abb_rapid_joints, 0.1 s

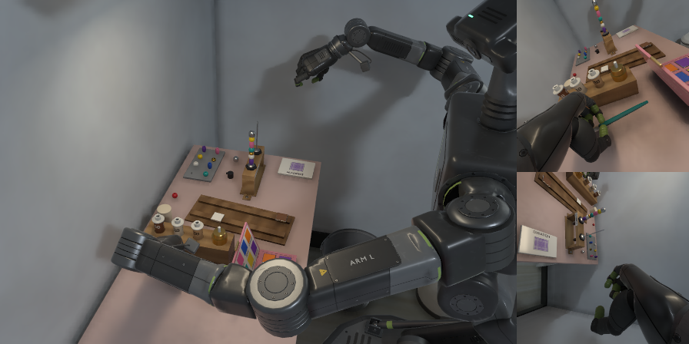R joints 46 82 -26 104 89 -59 -45, 501 -441 222, 40 -30 -87, 60 80 0, 23, tips 16 21 106, 17 73 107, 6 44 74, -10 40 66, -22 39 60. L joints 77 35 -75 46 116 -74 -65, 587 245 29, -19 -8 -98, -34 94 -1, 0, tips 18 -36 106, 19 -54 107, 7 -45 62, -10 -43 56, -22 -42 51. Torso joints 233. Base. Camera 204 805 824, 27 -75 -60, -93 -36 3
T_ROB_R: MoveAbsJ [45.6,82.2,-25.9,104.3,88.8,-59.2,-45.2], vmax, fine, tool0;
T_ROB_R: g_MoveTo 22.7;
T_ROB_R: Set_thumb [16.5,20.5,106.0];
T_ROB_R: Set_index [16.7,72.7,107.3];
T_ROB_R: Set_middle [6.1,43.7,73.9];
T_ROB_R: Set_ring [-9.7,40.4,66.1];
T_ROB_R: Set_little [-21.7,39.1,59.6];
T_ROB_L: MoveAbsJ [76.5,35.2,-75.1,46.1,115.7,-74.4,-64.5], vmax, fine, tool0;
T_ROB_L: g_MoveTo 0.0;
T_ROB_L: Set_thumb [18.1,-36.2,106.0];
T_ROB_L: Set_index [19.1,-54.2,107.4];
T_ROB_L: Set_middle [6.6,-45.2,62.4];
T_ROB_L: Set_ring [-10.4,-42.7,55.6];
T_ROB_L: Set_little [-21.9,-41.8,50.7];
Set_torso [233.2];
Set_base [0.0,0.0,0.0];

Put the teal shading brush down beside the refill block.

T_ROB_R: MoveAbsJ [45.7,82.2,-25.8,104.3,88.9,-59.2,-45.2], vmax, fine, tool0;
T_ROB_R: g_MoveTo 22.9;
T_ROB_R: Set_thumb [16.3,20.8,106.0];
T_ROB_R: Set_index [16.4,73.4,107.1];
T_ROB_R: Set_middle [6.1,43.7,74.0];
T_ROB_R: Set_ring [-9.7,40.6,66.1];
T_ROB_R: Set_little [-20.8,38.6,59.8];
T_ROB_L: MoveAbsJ [74.7,33.3,-75.6,43.0,115.2,-72.8,-67.8], vmax, fine, tool0;
T_ROB_L: Set_thumb [18.3,-42.2,103.2];
T_ROB_L: Set_index [20.5,-47.0,102.5];
T_ROB_L: Set_middle [6.6,-45.3,62.4];
T_ROB_L: Set_ring [-10.2,-42.6,55.6];
T_ROB_L: Set_little [-21.5,-41.7,50.8];
Set_base [0.1,0.0,0.0];
